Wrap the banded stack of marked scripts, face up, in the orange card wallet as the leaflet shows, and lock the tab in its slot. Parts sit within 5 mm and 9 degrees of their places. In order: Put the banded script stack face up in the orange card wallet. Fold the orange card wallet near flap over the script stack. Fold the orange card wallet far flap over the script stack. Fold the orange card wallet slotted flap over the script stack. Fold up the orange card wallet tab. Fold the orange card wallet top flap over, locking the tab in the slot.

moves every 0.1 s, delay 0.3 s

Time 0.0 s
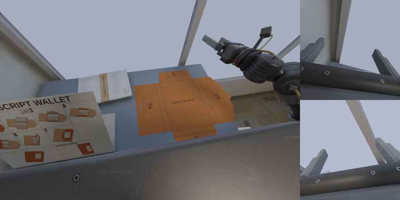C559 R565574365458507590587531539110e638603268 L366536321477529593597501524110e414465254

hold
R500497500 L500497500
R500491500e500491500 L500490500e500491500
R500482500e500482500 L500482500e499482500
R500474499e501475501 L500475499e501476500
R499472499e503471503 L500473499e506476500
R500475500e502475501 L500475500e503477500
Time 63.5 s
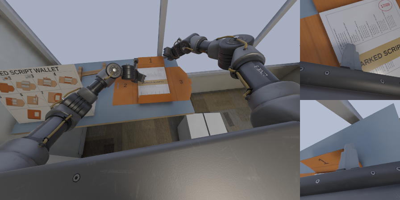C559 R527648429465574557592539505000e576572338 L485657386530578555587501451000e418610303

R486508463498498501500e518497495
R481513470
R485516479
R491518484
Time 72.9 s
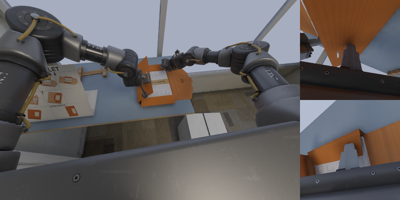C559 R521655410459573555589545507000e589575335 L490640361515580559403523493000e430548323

L505515502e509506500
L500514501e505505499
L500512502e505504500
L500511502
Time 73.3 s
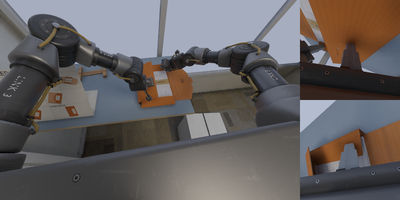C559 R521655410459573555589545507000e589575335 L494647362516579559403524494000e435552323

L501508502
hold
L499502502
hold
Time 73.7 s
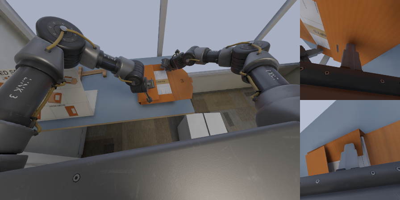C559 R521655410460573556589545507000e589575335 L494651362516579559403524494000e436553323

hold
hold
R500514497
R500514496
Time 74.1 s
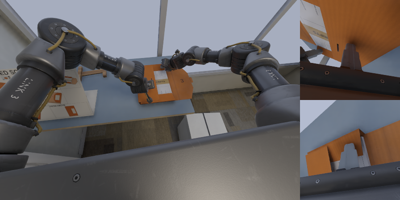C559 R521655410460573555589545507000e589575335 L494651362516579559403524494000e437553323

R500514494
R500514493 L499502502
R500514493 L499504502
R500514493 L500506502
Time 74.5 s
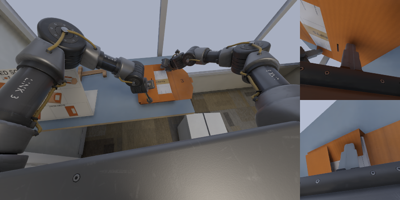C559 R521655410460572556589545507000e590575334 L494651361516579559403524494000e436553322

L502505502
L504505502
L506505503
L507505503
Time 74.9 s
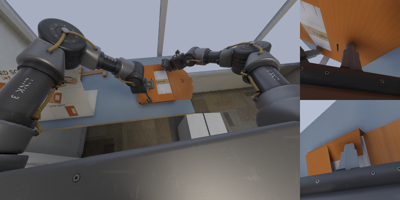C559 R521655409460572557589544507000e590575334 L494652362516579559403524494000e437553322

L506505503
L504505502
hold
hold
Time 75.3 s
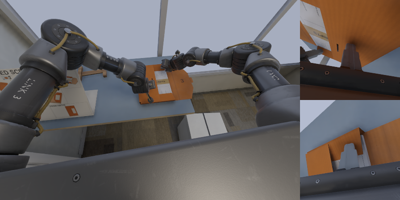C559 R521655409460572556589544507000e591575334 L496652362515579559403524493000e438554323

R499504499 L502504502
R497496502 L502503502
R492488511
R487483522 L502503502
R483487529
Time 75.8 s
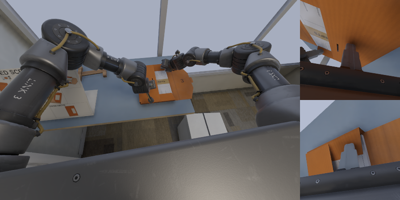C559 R521655409460573555590544506000e590574334 L496651362515579559403524493000e439553322

R482498530
R486509521
R492515508
R498512497
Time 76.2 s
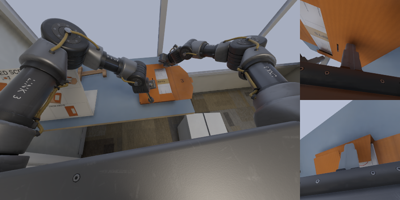C559 R516649416460574554590544506000e583572337 L496651361516579559403524493000e439553322

R500504492e506498499
R501502490
R501504490
R501506491
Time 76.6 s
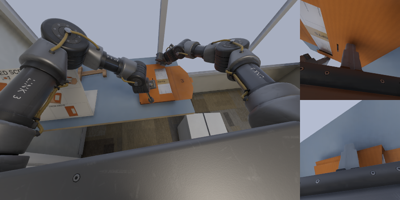C559 R512653420460574554590544506000e575574338 L496651361516579559403524493000e439553322

R501507491
hold
hold
R500502505
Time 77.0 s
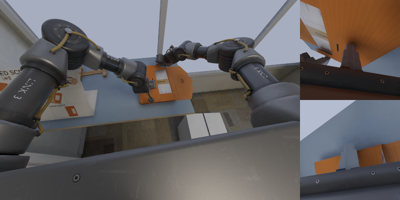C559 R513653417460573555590544506000e578574337 L497652362516579559403524493000e439554322

R500499510
R503491514
R505486515
R504489510
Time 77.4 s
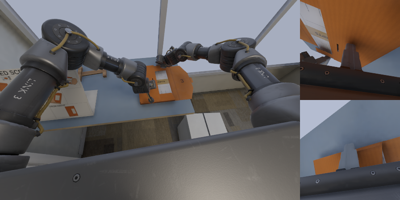C559 R513654416460574554590544506000e577574337 L497652361516579559403524493000e439554322

hold
hold
hold
hold
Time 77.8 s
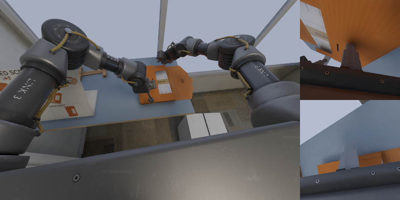C559 R514649421460574554590544506000e576572338 L497652361516579559403524493000e439554322

R500501501
R508501497500500501530 L500502502
R521501488500500502500 L500501502
R535501480500499503500 L500500501
R544500475499499503500
R548500472499499503500
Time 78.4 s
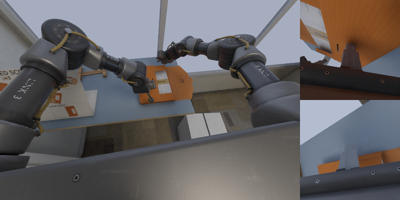C559 R516649419460574554589544506010e582572337 L497652361516579559403524493000e439553322

R549500471500499503500
R549501471500499503500e551494474
R549501471499499503500
R549501472499499504500
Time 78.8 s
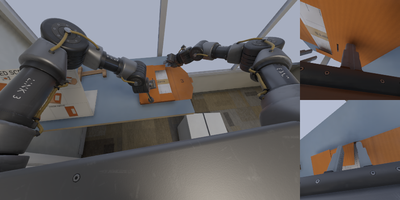C559 R531649410457572554588548507030e599571331 L496651361516579559403524493000e438553322

R548501472500499504500
R547502472500499503500
R544504474500498503500
R539509478499498503500
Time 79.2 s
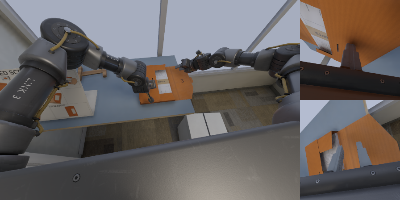C559 R551649398453571553585551507030e619568319 L496651361516579559403524493000e438553322

R530515482499499503500
R520517488500500503500
R512518493
R506513497
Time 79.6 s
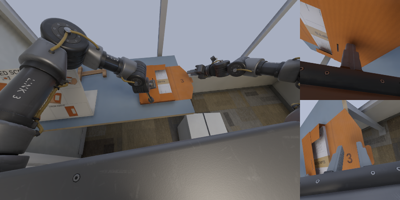C559 R569651387449568552583555509030e632568305 L496651361516579559403524493000e438553322

R502507499
R500502500
hold
hold
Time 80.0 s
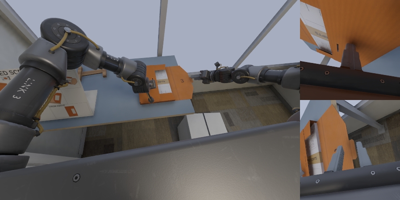C559 R576657383447567552581557509030e634572302 L496651361516579559403524493000e438553322

hold
hold
R499499500
R499498499
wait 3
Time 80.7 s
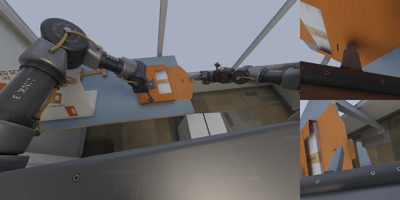C559 R575657383447567552581557509030e634572302 L496651361516579559403524493000e438553322

R492509500
R486517499 L501500500
R486514499
R491505499500500499500
R495499499501500494500e496493507 L500502500
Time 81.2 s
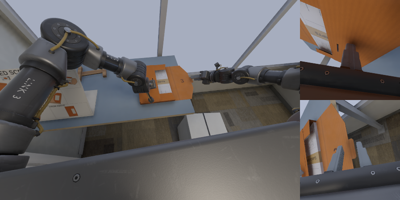C559 R573659382447567552581557509030e633574303 L496651361516579559403524493000e438553322

R497498499501499489500e496490508 L500503500
R497498500502500485500 L500505500
R496498500502500483500 L500506500
R495498500502500482500
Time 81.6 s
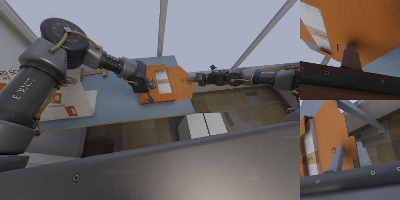C559 R570662382451569552584553509031e631572305 L496651361516579559403524493000e438553322

R496498500502500482500
R497499501502500481500
R498498501502500480500
R497498501502500480500
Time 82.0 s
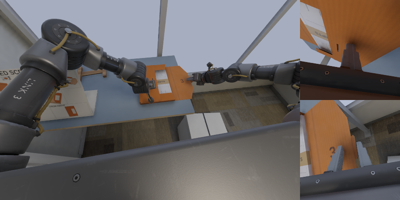C559 R570661382466577554594534510030e629570309 L496652362516579559403524494000e438554322

R497498501502500481500e477491522
R495498500502500481500
R495497501502500481500
R493498501
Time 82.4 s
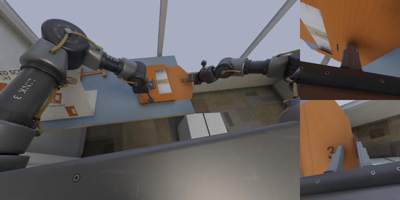C559 R569660382491582557599504511030e621567318 L496652361516579559403524494000e438554322

R493499501500500497500
R493502500499500505500
R493503500499500510500
R495504500499500510500
